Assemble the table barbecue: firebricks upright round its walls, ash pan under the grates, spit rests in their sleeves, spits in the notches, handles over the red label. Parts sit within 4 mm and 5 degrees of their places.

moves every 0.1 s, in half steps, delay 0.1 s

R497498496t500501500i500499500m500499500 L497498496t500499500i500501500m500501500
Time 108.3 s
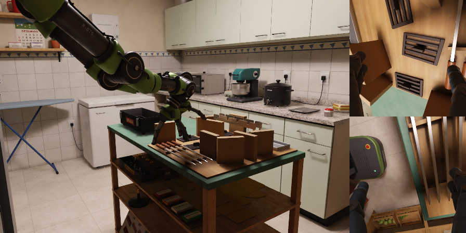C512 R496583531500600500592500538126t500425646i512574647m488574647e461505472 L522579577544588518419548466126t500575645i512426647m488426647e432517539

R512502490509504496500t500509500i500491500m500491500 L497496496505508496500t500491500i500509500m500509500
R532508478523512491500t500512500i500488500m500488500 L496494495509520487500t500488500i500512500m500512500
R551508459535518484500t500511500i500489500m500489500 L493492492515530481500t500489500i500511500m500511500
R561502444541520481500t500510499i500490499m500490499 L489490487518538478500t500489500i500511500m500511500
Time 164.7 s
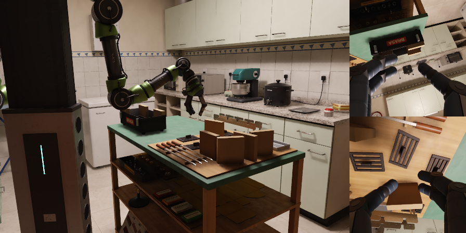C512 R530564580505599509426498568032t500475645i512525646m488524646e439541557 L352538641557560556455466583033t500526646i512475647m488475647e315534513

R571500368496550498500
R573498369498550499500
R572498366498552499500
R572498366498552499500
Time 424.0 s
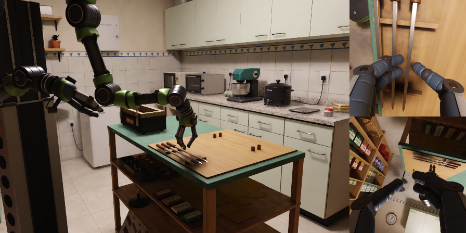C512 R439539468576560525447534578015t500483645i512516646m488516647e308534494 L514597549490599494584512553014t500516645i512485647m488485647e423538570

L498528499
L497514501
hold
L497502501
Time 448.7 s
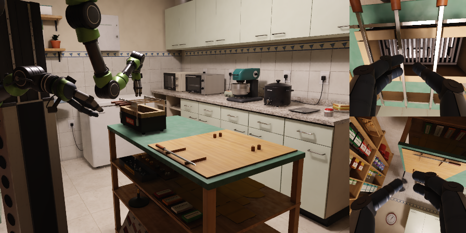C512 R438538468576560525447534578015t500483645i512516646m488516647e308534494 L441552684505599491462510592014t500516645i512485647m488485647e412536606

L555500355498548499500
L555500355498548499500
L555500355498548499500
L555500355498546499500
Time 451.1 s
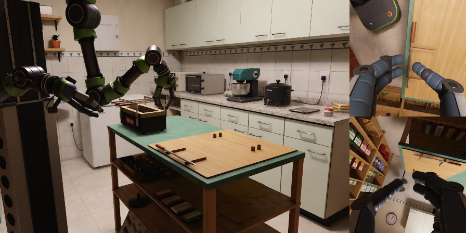C512 R439539468576560525447534578015t500483645i512516646m488516647e308534494 L489552561490599495584511553014t500516645i512485647m488485647e409541575

hold
hold
hold
L499500502
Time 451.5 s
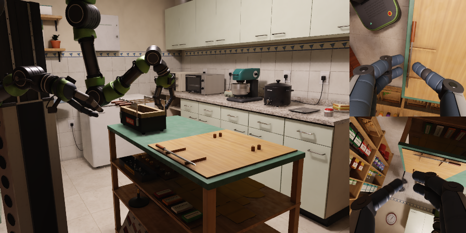C512 R438539468576560525447534578015t500483645i512516646m488516647e308534494 L489552561491599494584511553014t500516645i512485647m488485647e410541575

hold
hold
L506532488
L516566470
L523596456
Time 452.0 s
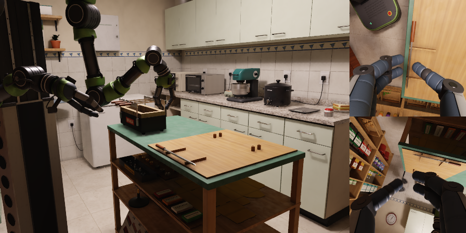C512 R438539468576560525447534578015t500483645i512516646m488516647e308534494 L489552561491599494584511553014t500516645i512485647m488485647e409541575

L529606449
L529610449
L529610449
L529610449
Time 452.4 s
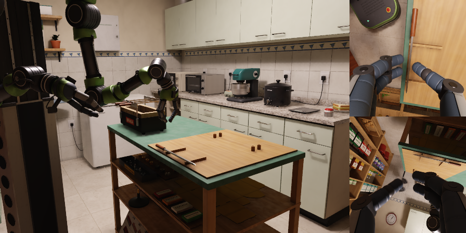C512 R438539468576560525447534578015t500483645i512516646m488516647e308534494 L494568553490599494584511553014t500516645i512485647m488485647e408541574

L529610449
L529608449
L525606452
L519592463
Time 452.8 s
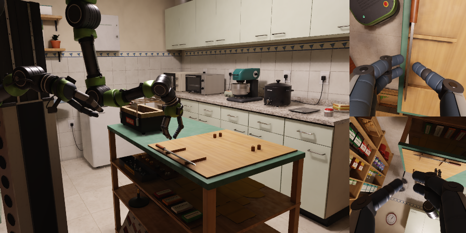C512 R438539468576560525447534578015t500483645i512516646m488516647e308534494 L498586545490599494584511553014t500516645i512485647m488485647e411540573

L512576477
L506558489
L500544496
L498528499
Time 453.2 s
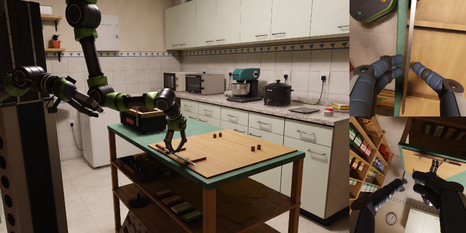C512 R439539468576560525447534578015t500483645i512516646m488516647e308534494 L501599540490599494584511553014t500516645i512485647m488485647e414540571

hold
hold
hold
hold
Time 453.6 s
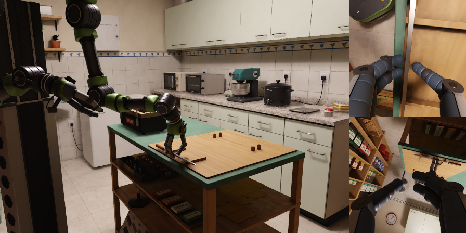C512 R438539468576560525447534578015t500483645i512516646m488516647e308534494 L501603540491599494584511553014t500516645i512485647m488485647e414540571

Lt500496500i500504500m500505500
Lt500495500i500505500m500506500
Li500505500m500506500
Lt500495500i500505500m500506500
Lt500499500i500505500m500501499
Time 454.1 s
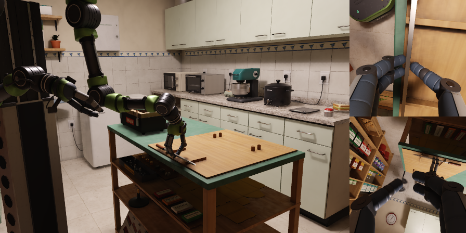C512 R438539468576560525447534578015t500483645i512516646m488516647e308534494 L501603540491599494584511553006t500512645i512489647m488490647e414540571

Lt500495498i500504498m500505498
Lt500485492i500512494m500513493
Lt500475486i500519490m500521490
Lt500474484i500520489m500522488
Lt500475485i500520489m500522489
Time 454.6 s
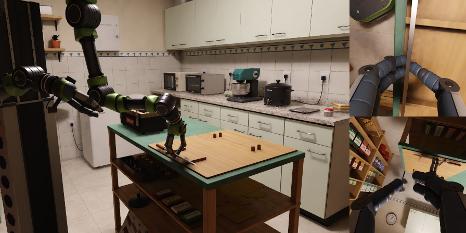C512 R438539468576560525447534578015t500483645i512516646m488516647e308534494 L501603540491599494584511553001t500510645i512491646m488491646e414540571

Li500521489
Lt500476486
L500496500
L500482500
L500462500
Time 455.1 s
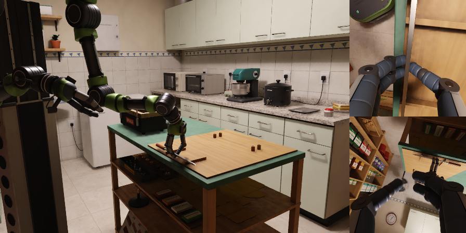C512 R438539468576560525447534578015t500483645i512516646m488516647e308534494 L501603540491599494584511553001t500509644i512491646m488491646e414540571

L497426501
L497396501
L497372501
L497362501
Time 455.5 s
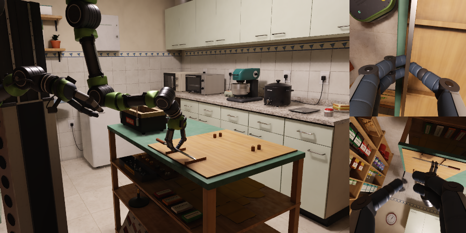C512 R439539468576560525447534578015t500483645i512516646m488516647e308534494 L501594540491599494584511553001t500509644i512491646m488491647e413540571

L497360501
L497360501
L496360503
L494366512499496502500
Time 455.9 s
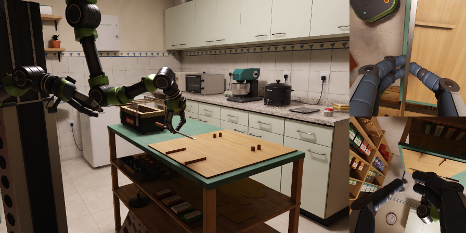C512 R438539468576560525447534578015t500483645i512516646m488516647e308534494 L501573540491599494584511553000t500509644i512491646m488491647e416539569

L478396547501488503500
L461432583499478502500
L446468616502470501500
L438486632500466500500
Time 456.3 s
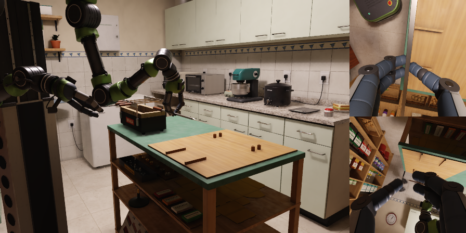C512 R439539468576560525447534578015t500483645i512516646m488516647e308534494 L499555545491599493581511557000t500509644i512491646m488491647e420538569

L437494638500464500500
L436498640500464500500
L437498638502464501500
L435500638502464501500
